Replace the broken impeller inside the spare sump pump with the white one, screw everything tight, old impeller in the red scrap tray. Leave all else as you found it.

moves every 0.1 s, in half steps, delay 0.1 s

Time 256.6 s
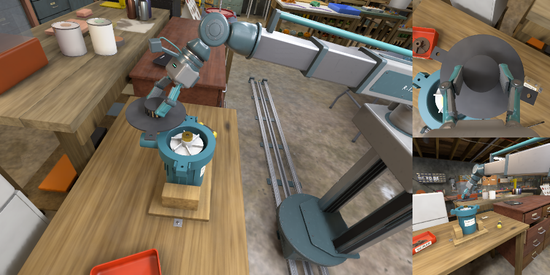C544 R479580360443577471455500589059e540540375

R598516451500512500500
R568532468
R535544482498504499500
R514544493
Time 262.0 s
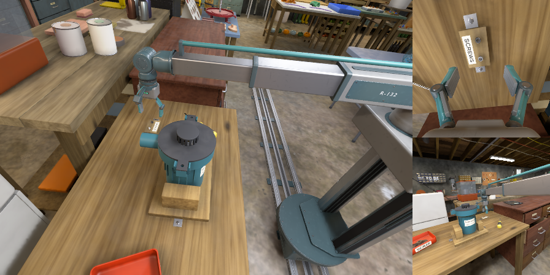C544 R454638424500600500402500518077e478579420

hold
hold
hold
R501510498500500500460
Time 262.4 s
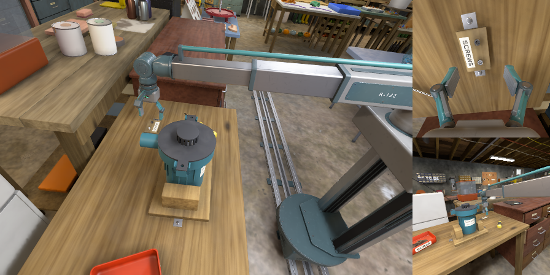C544 R454640424500600500402500518077e478580420

R503518495500500500460
R502524494500498500460
R500524496500498500460
R501522498500500500460
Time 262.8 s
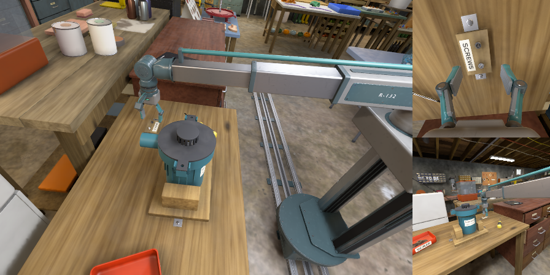C544 R454642423500600500401500517060e478582419

R500520500500500500468
hold
R500506500
hold
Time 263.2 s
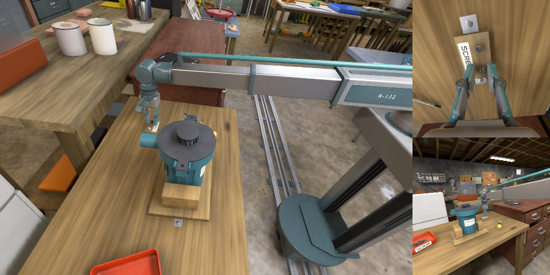C544 R454646423500600500401500517022e478586419

hold
hold
hold
R500500500500500500485
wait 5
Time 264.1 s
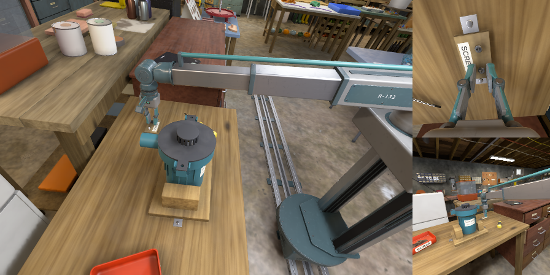C544 R454646423500600500401500517014e479586419

hold
hold
hold
R500500500500500500504
hold
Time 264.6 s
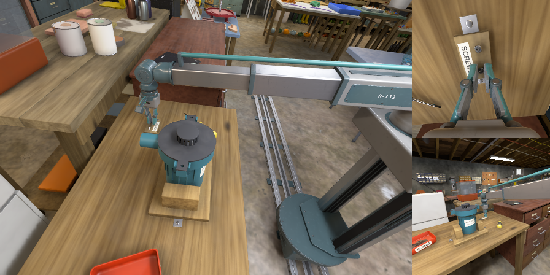C544 R454646423500600500401500517011e478586419

hold
hold
hold
R500486500
R500468500
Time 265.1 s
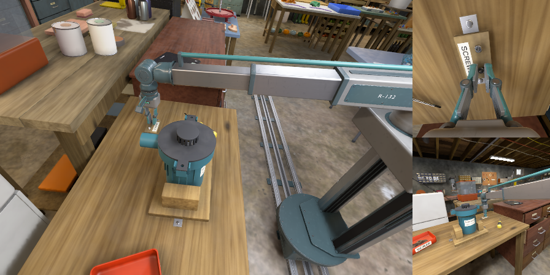C544 R454645423500600500401500517011e478585419

R502442497
R505422489500494500500
R514408466500482500500
R523402441500466500500
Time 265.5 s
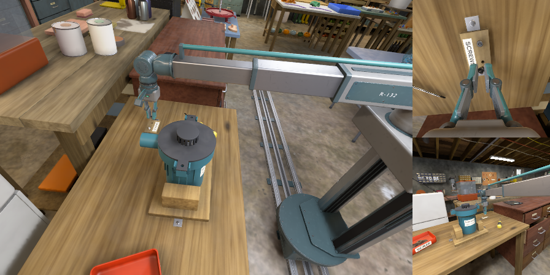C544 R455634422500600500401500514011e479575417

R535400420500454500500
R539402409500448500500
R543404404500446500500
R541404403500444500500
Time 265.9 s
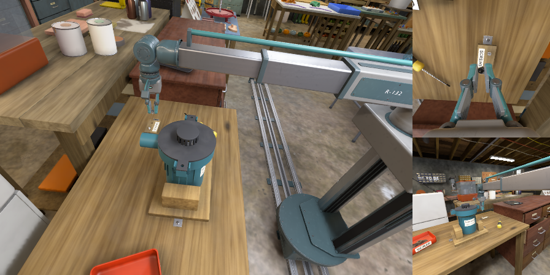C544 R460619409499600500401499489011e484564408

R542406401499444497500
R542408401499444497500
R544412398498444499500
R545416396500444500500
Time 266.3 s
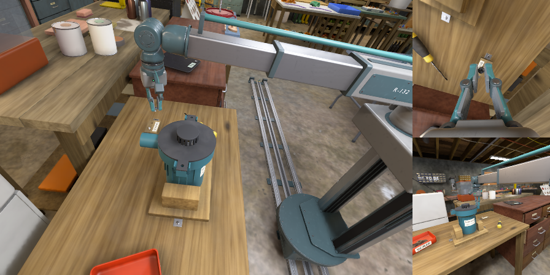C544 R468601390500600500411500454011e493546389

R547422393500442500500
R548428388500442500500
R548436384500442500500
R550444380498444499500
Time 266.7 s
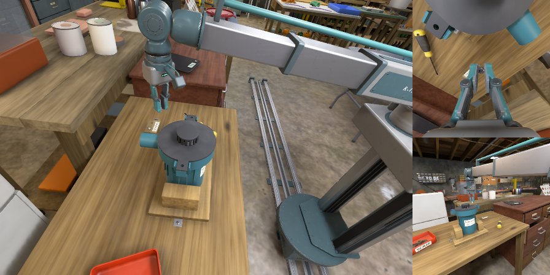C544 R476588371500600500432500427011e501535372

R553454377498444499500
R554462375498444499500
R555470374500444500500
R554474371500444500500
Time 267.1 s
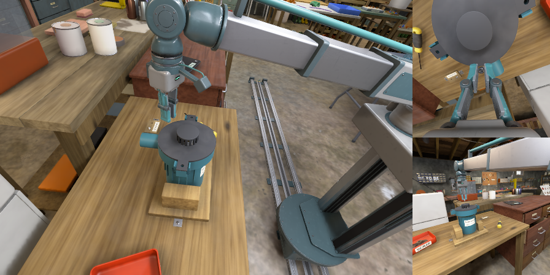C544 R485581350500600500460500408011e509528354

R555482374500446500500
R550494380500450500500
R537520412498462499500
R523546446498476499500
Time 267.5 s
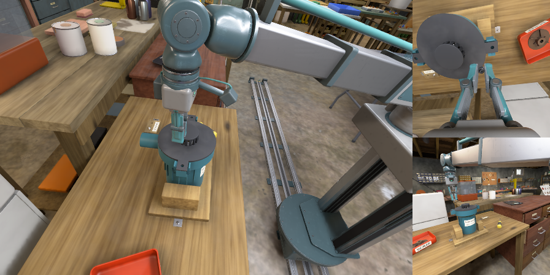C544 R493579331499600501486500401011e516526340

R511558476
R503554492
R501534498
hold
